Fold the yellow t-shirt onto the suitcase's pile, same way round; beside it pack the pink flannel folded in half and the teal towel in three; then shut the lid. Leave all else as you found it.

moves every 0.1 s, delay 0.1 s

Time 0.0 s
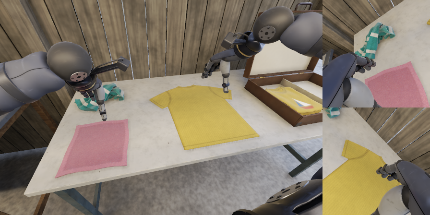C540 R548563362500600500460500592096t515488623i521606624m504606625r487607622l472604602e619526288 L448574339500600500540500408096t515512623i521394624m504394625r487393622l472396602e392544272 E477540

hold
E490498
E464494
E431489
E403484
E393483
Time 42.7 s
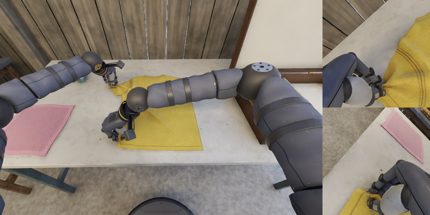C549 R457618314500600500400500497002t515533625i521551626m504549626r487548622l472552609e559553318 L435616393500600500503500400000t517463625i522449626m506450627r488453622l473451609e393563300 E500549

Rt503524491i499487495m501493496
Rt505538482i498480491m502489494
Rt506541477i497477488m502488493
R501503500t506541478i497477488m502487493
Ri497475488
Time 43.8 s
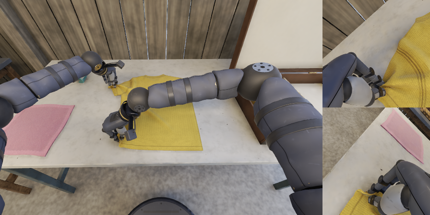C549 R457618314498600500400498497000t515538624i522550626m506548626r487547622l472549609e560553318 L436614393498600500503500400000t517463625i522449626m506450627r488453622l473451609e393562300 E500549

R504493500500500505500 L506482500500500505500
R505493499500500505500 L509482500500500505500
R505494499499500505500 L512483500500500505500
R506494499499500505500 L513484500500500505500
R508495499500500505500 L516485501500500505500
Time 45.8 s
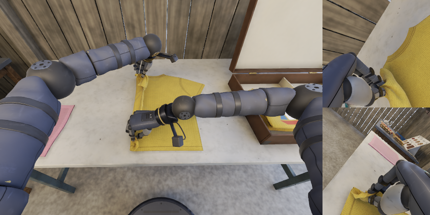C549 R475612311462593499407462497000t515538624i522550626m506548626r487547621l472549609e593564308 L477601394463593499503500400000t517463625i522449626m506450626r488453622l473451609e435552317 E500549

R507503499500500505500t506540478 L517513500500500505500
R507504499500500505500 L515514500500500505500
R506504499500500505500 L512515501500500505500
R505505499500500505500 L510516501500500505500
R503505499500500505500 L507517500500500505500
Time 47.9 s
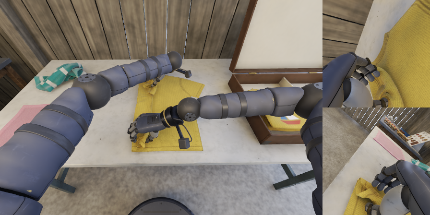C549 R480616311472596499404472497032t515523624i521570625m504570625r488570621l472571609e594559308 L488612394450587499503501400042t515482624i521425625m504425625r487426621l472424609e453561316 E500549

R506499501500500492500e494485504 L503499500i500501500
R507500500500500493500m500499500 L502499500
R509500499500500493500 L502499500
R511499500500500492500 L502498500
R513500499500500492500 L503499499
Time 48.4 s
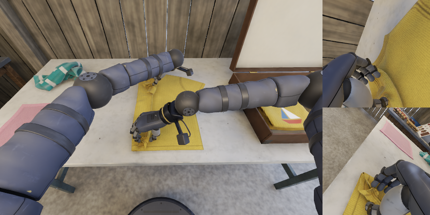C549 R486614311487599499401487497031t515524624i521570625m504569625r488570621l472572609e593551309 L489610394450587499503501400040t515481624i521426625m504425625r487425621l472424609e455560316 E500549

R513501499501500492500 L503499500
R515501500501500492500 L503499500
R515500500500500493500
R509500500500500496500 L501500500
R503500500
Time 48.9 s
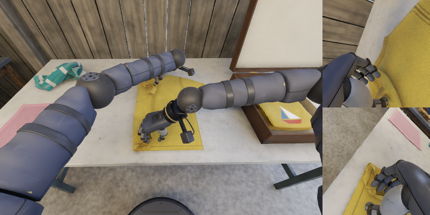C549 R493614311499600500400499497031t515524624i521570625m504569625r488570621l472572609e594547308 L491610394450587499503501400040t515481624i521426625m504425625r487425621l472424609e456559316 E500549

hold
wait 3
L499500500
hold
hold
hold
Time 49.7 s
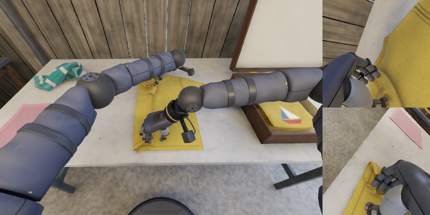C549 R493615311500600500400500497031t515524624i521570625m504569625r488570621l472572609e594547308 L490610394450587499503501400040t515481624i521426625m504425625r487425621l472424609e456559316 E500549

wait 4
R500498500 L495488497499502497500
R500496500 L491476494498503493500
R499494500 L487471493498504490500
R499494500 L486472492498505490500
R500494501 L485480491498506492500
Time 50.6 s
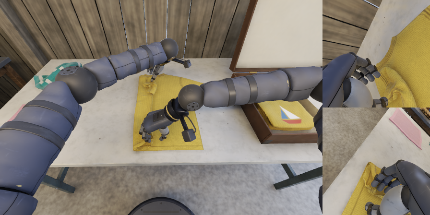C549 R493612311500600500400500497031t515524624i521570625m504569625r488570621l472572609e595546308 L486599392461592499497498400040t515481624i521426625m504425625r487425621l472424609e440555317 E500549

R500494501 L484487490497508493500
R500495501 L483492489497511494500
R500496501 L482494488497513496500
R500497502 L481496486497514497500e461499490
R500497502 L480495485497515496500
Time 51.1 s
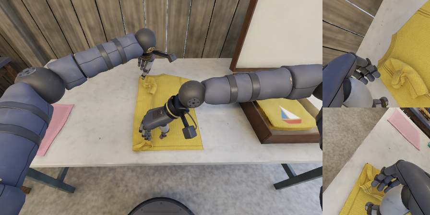C549 R493610312500600500400500497031t515524624i521570625m504569625r488570621l472572609e595545308 L476594384471596503473494404040t515481624i521426625m504425625r487425621l472424609e420554314 E500549

R499497502 L479495484497515496500
R498497503 L478496483497515496500
R497497504 L477496483497515496500
R497497504 L477497482497516496500
R497497504 L477497482497516495500
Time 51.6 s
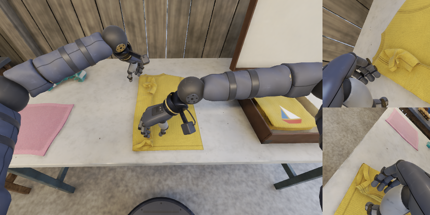C549 R492608313500600500400500497031t515524624i521570625m504569625r488570621l472572609e594544308 L465592376479598505448493415040t515481624i521426625m504425625r487425621l472424609e400556305 E500549

R497498505 L476497481497516495500
R496498506 L476497480497516496500
R496498506 L476498480497515496500
R496498506 L476498480497515496500
R495499507 L476499480497515497500e478501478
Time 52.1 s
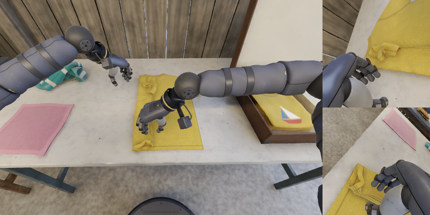C549 R490607317500600500400500497031t515524624i521570625m504569625r488570621l472572609e592544309 L452590364489599506423495437040t515481624i521426625m504425625r487425621l472424609e385559293 E500549

R495499507 L477499480497514497500e481498480
R495499507 L477499480497514496500
R495499506 L478499480497513496500
R495499507 L479499481497512497500
R496499507 L480500483498512498500
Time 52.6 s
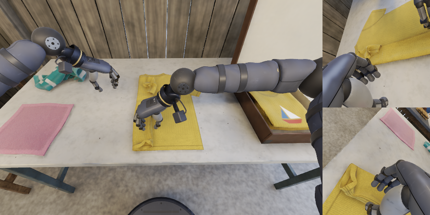C549 R487606321500600500400500497031t515524624i521570625m504569625r488570621l472572609e589545311 L440590353496600503409498458040t515481624i521426625m504425625r487425621l472424609e376559282 E500549

R496500506e495496502 L481500484498511498500
R496500506e495496502 L483500484498509497500
R496500505e496501502 L485500486498508498500
R498500503 L491501491498505499500
hold
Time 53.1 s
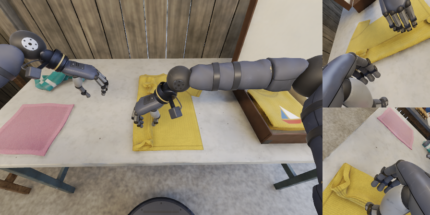C549 R485607323500600500400500497031t515524624i521570625m504569625r488570621l472572609e587545312 L433591346500600500404500471040t515481624i521426625m504425625r487425621l472424609e372560275 E500549

hold
L500499501500500500500
hold
L500500500
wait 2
R502505499
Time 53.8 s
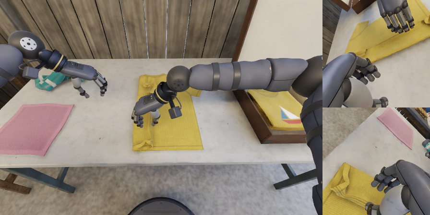C549 R485607323500600500400500497031t515524624i521570625m504569625r488570621l472572609e586545312 L433590346500600500404500471040t515481624i521426625m504425625r487425621l472424609e372560275 E500549

R504511498
R505514497
R505513495
R504511493
R502510491
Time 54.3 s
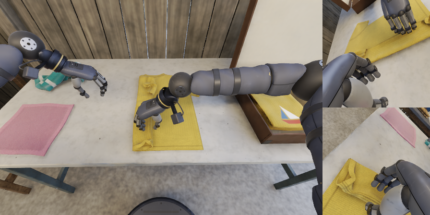C549 R487612321500600500400500497031t515524624i521570625m504569625r488570621l472572609e588548311 L433590346500600500404500471040t515481624i521426625m504425625r487425621l472424609e372560275 E500549

R501508488
R501505486e499495500
R501502482e501493499
R500501480
R501500479
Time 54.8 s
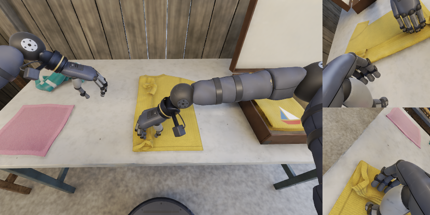C549 R488615312500600500400500497031t515524624i521570625m504569625r488570621l472572609e589547311 L433590346500600500404500471040t515481624i521426625m504425625r487425621l472424609e372560275 E500549

R501499480
R501500480
R500499481
R500496483
R500493486
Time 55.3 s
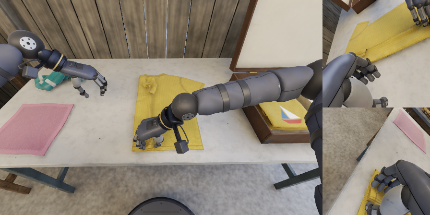C549 R488614302500600500400500497031t515524624i521570625m504569625r488570621l472572609e589546311 L433590346500600500404500471040t515481624i521426625m504425625r487425621l472424609e372560275 E500549

R500488491
R500485497
R500485501
R499487504
R498488508e498489499
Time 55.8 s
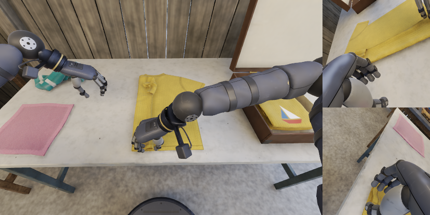C549 R488608300500600500400500497031t515524624i521570625m504569625r488570621l472572609e590542310 L433590346500600500404500471040t515481624i521426625m504425625r487425621l472424609e372560275 E500549

R497489510e497492500
R497490511e498495500
R498492511
R499495507
hold
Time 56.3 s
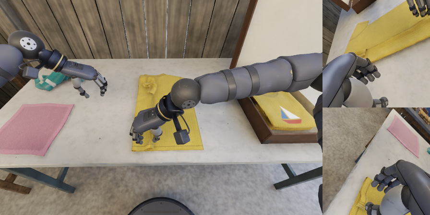C549 R487603305500600500400500497031t515524624i521570625m504569625r488570621l472572609e589539310 L433590346500600500404500471040t515481624i521426625m504425625r487425621l472424609e372560275 E500549

hold
hold
B504500502
B516500505
B530500508
B535500509
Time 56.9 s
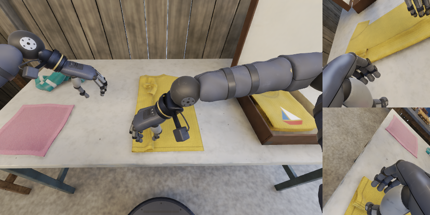C548 R487602306500600501400500497031t515524624i521570625m504569625r488570621l472572609e589539311 L433590347500600501404500471040t515481624i521426625m504425625r487425621l472424609e371560277 E500549

B529500508
B515500505
hold
hold
hold
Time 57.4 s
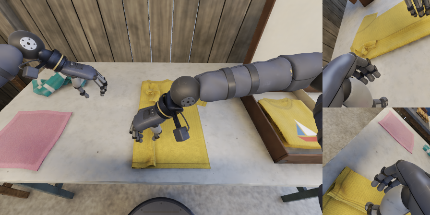C549 R487603306500600500400500497031t515524624i521570625m504569625r488570621l472572609e589539311 L433590346500600500404500471040t515481624i521426625m504425625r487425621l472424609e372560276 E500549

hold
hold
hold
hold
R500500511t500492500i500508500m500508500r500508500l500508500
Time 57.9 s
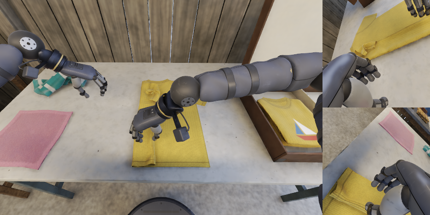C549 R487603306500600500400500497031t515524624i521570625m504569625r488570621l472572609e589539310 L433590346500600500404500471040t515481624i521426625m504425625r487425621l472424609e372560276 E500549

R501500524500500499500t500484500i500516500m500517500r500516500l500517500
R501500531t500477500i500523500m500520501r500518501l500520499
R501499533500501499500t500477501i500526500m500524501r500521500l500520496
R501499535500501498500t500479499m500522500r500520500l501514494
R501499539t500486498i499510498l500509495e492504504
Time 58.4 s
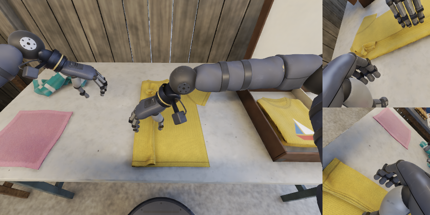C549 R487603320501600500400501498084t515498625i522599626m504595626r487594622l472596607e588543311 L433590346500600500404500471040t515481624i521426625m504425625r487425621l472424609e372560275 E500549

R500500542500500498500i500504499r500509499l500507496e489503505
R500500543501501498500l499506497
R500500543501501498500
R501500544i500503499r500501500
R500500544500501499500
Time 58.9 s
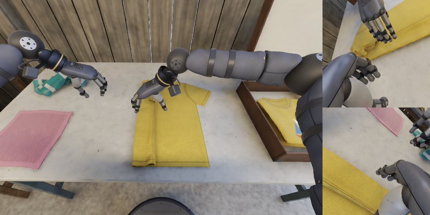C549 R488602343505600500400505498096t515488623i521604625m504606626r487606621l472604603e580547314 L433590346500600500404500471040t515481624i521426625m504425625r487425621l472424609e372560275 E500549

R500500543500501498500e476503507
R500501541
R500502539
R500506536
R500508534
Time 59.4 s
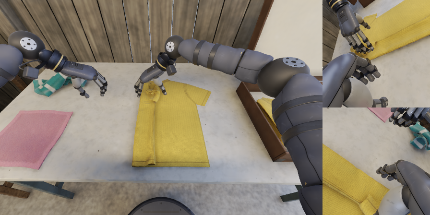C549 R488603365507600499400507499096t515488623i521606624m504606626r487607621l472604602e566551318 L433590346500600500404500471040t515481624i521426625m504425625r487425621l472424609e372560275 E500549

R500508531
R500507525
R500504515
hold
hold
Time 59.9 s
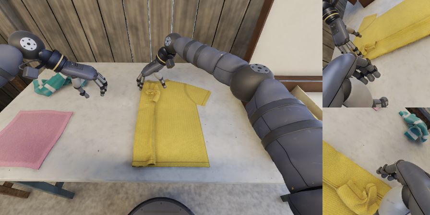C549 R488607377507600500400507499096t515488623i521606624m504606626r487607621l472604602e555555318 L433591346500600500404500471040t515481624i521426625m504425625r487425621l472424609e372560275 E500549

hold
R500505499
R500510498
R501512498
R502511499
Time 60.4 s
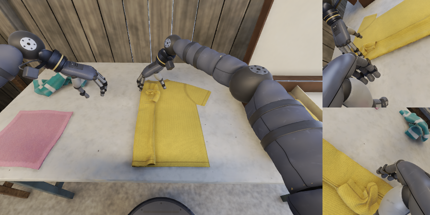C549 R488610377507600500400507499096t515488623i521606624m504606626r487607621l472604602e556556318 L433590346500600500404500471040t515481624i521426625m504425625r487425621l472424609e372560275 E500549

R503509499e502501501
R504508500
R509505500
R514503500
R516501500
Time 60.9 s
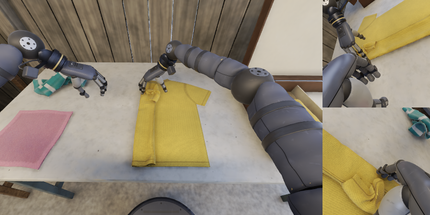C549 R491614377507600500400507499096t515488623i521606624m504606625r487607621l472604602e560557318 L433590346500600500404500471040t515481624i521426625m504425625r487425621l472424609e372560275 E500549

R516501500
R515500500
R515500500
R516500500
R516500499
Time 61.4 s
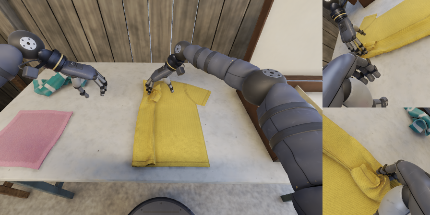C549 R499614377507600500400507499096t515488623i521606624m504606625r487607621l472604602e567558317 L433590346500600500404500471040t515481624i521426625m504425625r487425621l472424609e372560275 E500549

R516500500
R515500500
R515500500e512497497
R514500500
R514499500
